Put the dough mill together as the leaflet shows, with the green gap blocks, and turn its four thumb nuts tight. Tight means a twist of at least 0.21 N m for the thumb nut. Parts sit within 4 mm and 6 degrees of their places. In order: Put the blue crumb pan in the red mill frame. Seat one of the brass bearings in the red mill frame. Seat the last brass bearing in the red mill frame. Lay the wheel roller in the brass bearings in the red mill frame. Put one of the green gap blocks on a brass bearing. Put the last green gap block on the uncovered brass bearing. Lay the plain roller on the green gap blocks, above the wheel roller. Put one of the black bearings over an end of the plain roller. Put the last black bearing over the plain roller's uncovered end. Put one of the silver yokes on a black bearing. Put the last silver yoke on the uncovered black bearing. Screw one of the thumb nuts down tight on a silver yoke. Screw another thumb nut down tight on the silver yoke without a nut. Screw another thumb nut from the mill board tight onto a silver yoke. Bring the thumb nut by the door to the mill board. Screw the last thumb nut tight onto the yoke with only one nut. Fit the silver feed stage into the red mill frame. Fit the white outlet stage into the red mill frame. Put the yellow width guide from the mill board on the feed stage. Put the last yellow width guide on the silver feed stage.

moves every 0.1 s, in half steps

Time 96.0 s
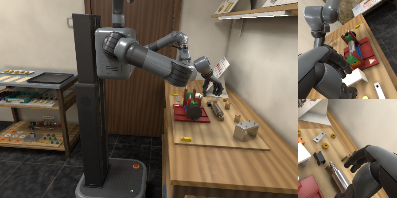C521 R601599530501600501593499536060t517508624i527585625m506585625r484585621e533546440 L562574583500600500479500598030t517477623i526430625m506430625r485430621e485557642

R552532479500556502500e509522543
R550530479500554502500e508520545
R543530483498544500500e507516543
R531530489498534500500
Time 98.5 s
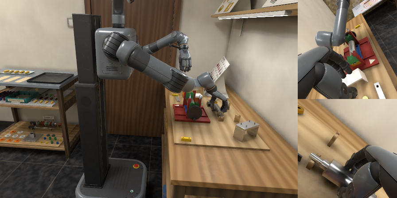C521 R612622526500600500600500495033t517522623i526571624m506572624r485572621e533557456 L562574583500600500479500598030t517477623i526430625m506430625r485430621e485557642

Rt503531490m500489497r500495499
R500492498
R498486500
R494474499e505486489
R488462499e506482483
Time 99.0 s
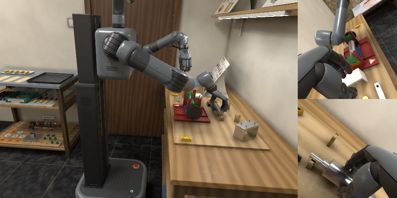C521 R612620526500600500600500495033t517522624i526571624m506572625r485572621e533556455 L562574583500600500479500598030t517477623i526430625m506430625r485430621e485557642

R470444497e502482472
R451436497e499482461
R441432497
R439432496
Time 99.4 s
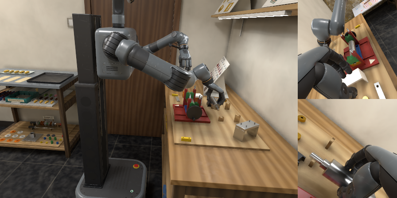C521 R603608525500600500600500495033t517522624i526571624m506571625r485572621e533553447 L562574583500600500479500598030t517477623i526430625m506430625r485430621e485557642

R439430496
R439432496
R439432496e499480477
R439430496e501478480
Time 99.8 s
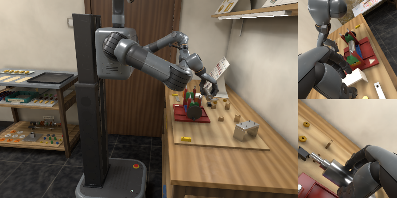C521 R591594524500600501600500495033t517522624i526571624m506571625r485572621e532550440 L562574583500600500479500598030t517477623i526430625m506430625r485430621e485557642

R439430496e502478484
R439432498e501480486
R439440496e500484490
R439454496e498490489
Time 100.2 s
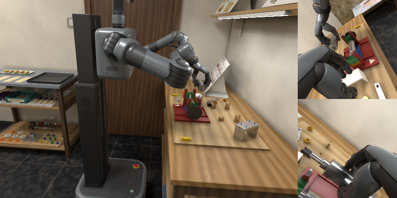C521 R578580524501600501600500495033t517522624i526571624m506571625r485572621e532546437 L562574583500600500479500598030t517477623i526430625m506430625r485430621e485557642

R448490496e495502493
R461524499e491518494
R478556499e489526495
R490570500e488526497
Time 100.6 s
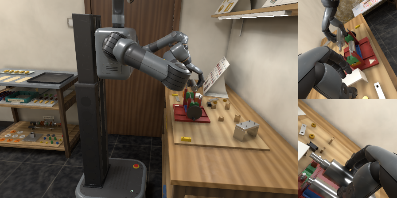C521 R569584523500600500600500495033t517521624i526571624m506571625r485572621e530549435 L562574583500600500479500598030t517477623i526430625m506430625r485430621e485557642

R498562500e490522500
R498542500e492516500
R498520500e498506502
hold
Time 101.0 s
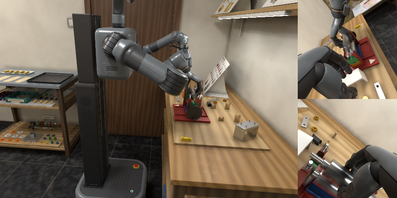C521 R569595523500600500600500495033t517521624i526571624m506571625r485572621e528552435 L562574583500600500479500598030t517477624i526430625m506430625r485430621e485557642

hold
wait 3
R498494500
hold
hold
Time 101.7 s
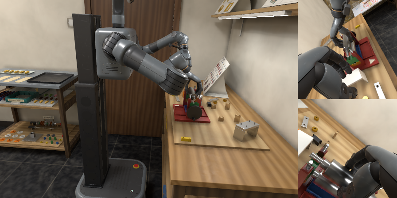C521 R569595523500600500600500495033t517521624i526571624m506571625r485572621e528552435 L562574583500600500479500598030t517477623i526430625m506430625r485430621e485557642

hold
R502498502498500500500
R503500503496498499500
R503508503
R502516500
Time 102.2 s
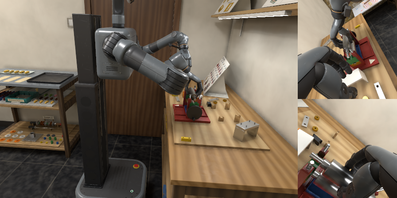C521 R570596524500600499600500496033t517522624i526571624m506571625r485572621e529552436 L562574583500600500479500598030t517477623i526430625m506430625r485430621e485557642

R498514500
R498510500
R498512500
R500512500
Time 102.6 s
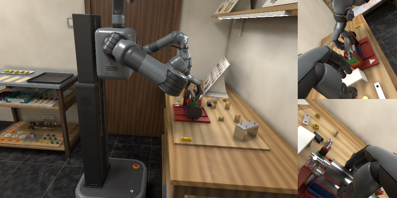C521 R570599524500600499600500496033t517521624i526571624m506571625r485572621e528554436 L562574583500600500479500598030t517477623i526430625m506430625r485430621e485557642

R500506500t504532490
hold
hold
R498498500t503524493i499487497m500492498r500497499 L505512503500502500500t500503500i500497500m500498500r500497500
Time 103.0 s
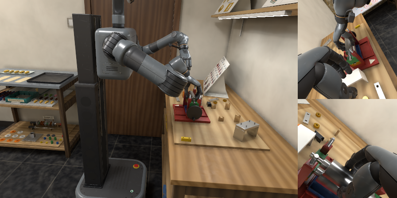C521 R570601524500600499600500496033t517521624i526571624m506571625r485572621e528554436 L562574583500600500479500598030t517477624i526430625m506430625r485430621e485557642

Rt501508498i500495499m500497499r500499500 L517526506500504500500t500506500i501493500m500494500r499494500
R500496500t500499500i500501500m500501500r500501500 L530546511500506500500t500506500
R500492500t500499500i500501500m500501500r500501500 L542562516500510498500
R500478500t500499500i500502500m500502500r500502500 L553580520500512498500i500499500
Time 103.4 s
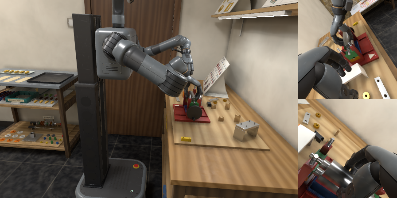C521 R570600524500600499600500496038t517519624i526573624m506573625r485573621e528554436 L568584585500600500485500599042t517482623i526424625m506424625r485424621e488559640

R498462498t500499500i500502500m500502500r500503500 L558588523498514498500
R500440492500496500500t500494500i501505500m500505500r499506500e507470489 L562594524500514500500
R500424482500490502500t500492500i501509500m500508500r499509500 L561592522500514498500
R501428461500478502500i501506500r499506500 L555584521500512498500
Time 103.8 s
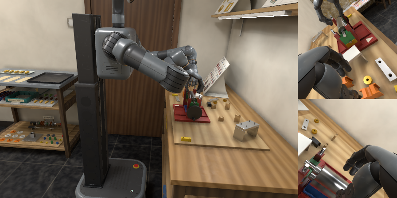C521 R570588522500600499600500499047t517514624i526578625m506578625r485579621e529549433 L581603590499600500495500600043t517483623i526423625m506424625r485424621e498564634

R501444441500464500500t500497500 L547572517500510498500
R504464419500452500500 L536552512500508498500
R506480403500444500500 L523534507500506498500
R505486397502440500500e397438395 L511516505
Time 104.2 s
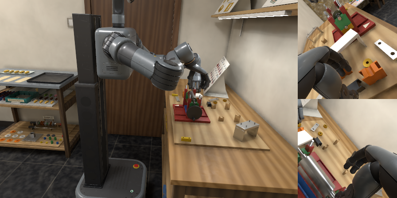C521 R571580506500600498595500532054t517511624i527581625m506582625r484582621e516540413 L589616592499600499502501600043t517483623i526423625m506424625r485424621e506566628

R505486397502438500500t500501500
R505486398500440502500 L500498500500500498500
R507486399500440502500
R509486397502440500500
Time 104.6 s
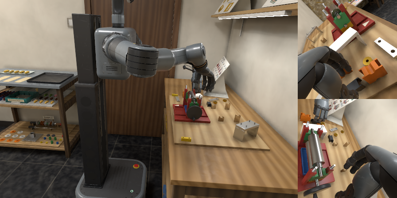C521 R571577484500600499571501570053t517512624i527581625m506582625r484582621e496525399 L589616592500600500503500600043t517483623i526423625m506424625r485424621e506566628

R508486399502442500500
R507488413502450500500
R506490430500458502500
R503494449500468502500
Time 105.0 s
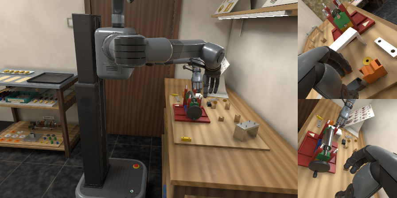C521 R573574466501600500540500592053t517512624i527581625m506582625r484582621e490519397 L589616592500600500503500600043t517483623i526423625m506424625r485424621e506566628

R501496467500480502500 L500500502
R502500484500490502500
hold
hold
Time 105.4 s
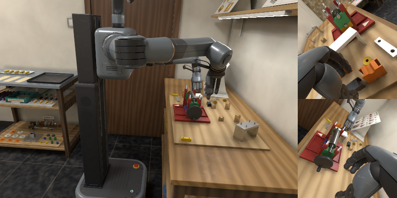C521 R573574461501600500531500595053t517512624i527581625m506582625r484582621e490520397 L589616592500600500503500600043t517483623i526423625m506424625r485424621e506566628

R498500500
L500502500t500497500i500503500m500503500r500503500
L500512500t500495500i500505500m500505500r500505500
L500524500t500495500m500505500r500505500
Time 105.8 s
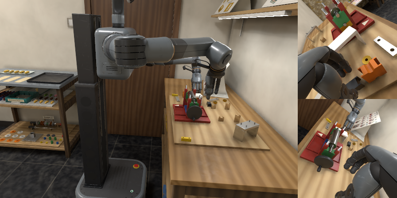C521 R573574461500600500531500595053t517512624i527581625m506582625r484582621e490520397 L589618592500600500503500600036t517480624i526427625m506427625r485427621e506566628

L502530500t500496500i500505500m500505500r500505500
L502528500t500496500i500505500m500505500r500505500
L500522500t500496500i500505500m500505500r500505500
L498514500t500496500i500505500m500506500r500505500
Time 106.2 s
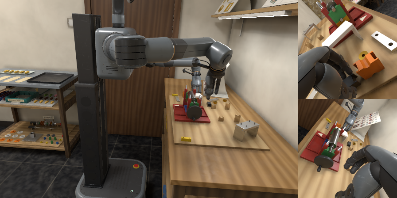C521 R573574461500600500531500595053t517512624i527581625m506582625r484582621e490520397 L589624592500600500503500600026t517475624i525433625m506433625r486433621e506568626

Lt500496500i500505500m500506500r500505500
Lt500496500i500505500m500506500r500505500
Lt500501500i500505500m500501500r500505500
Lt500497499i500502499m500502499r500506500
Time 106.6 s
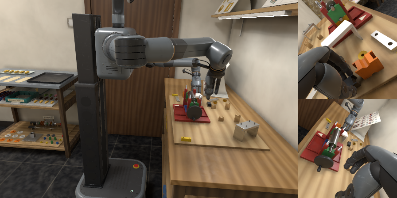C521 R573574461500600500531500595053t517512624i527581625m506582625r484582621e490520397 L589624592500600500503500600021t517475624i525437625m506437625r486439621e506568626

Lt501490498i500503499m500503499
Lt501483496i500505498m500504498r500502499
Lt501483495i499507497m500504498r500503499
Lt501483495i499509497m500506498
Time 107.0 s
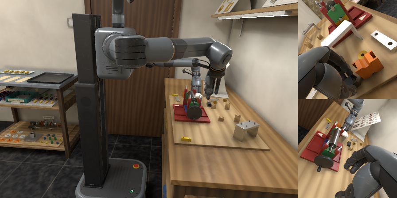C521 R573574461500600500531500595053t517512624i527581625m506582625r484582621e490520397 L589624592500600500503500600018t518472623i525437624m506438624r486440621e506568626

L500496500r500503499
L500490500
L500478500r500503499
L500464500
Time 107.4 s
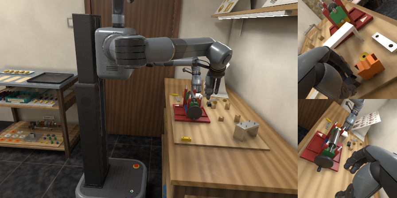C521 R573574461500600500531500595053t517512624i527581625m506582625r484582621e490520397 L589621593500600500502500600018t518472623i525437624m506439625r486441621e506568627

L498438500
L497418495
L493408484
L485410468500502500500
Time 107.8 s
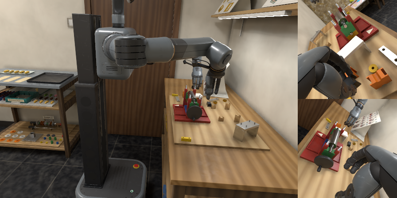C521 R573574461500600500531500595053t517512624i527581625m506582625r484582621e490520397 L588603590501600500502500600018t518472623i525437624m506439625r486441621e506564630

L474426441500504502500
L465442418500504502500
L458452406500506502500
L457454402500506500500
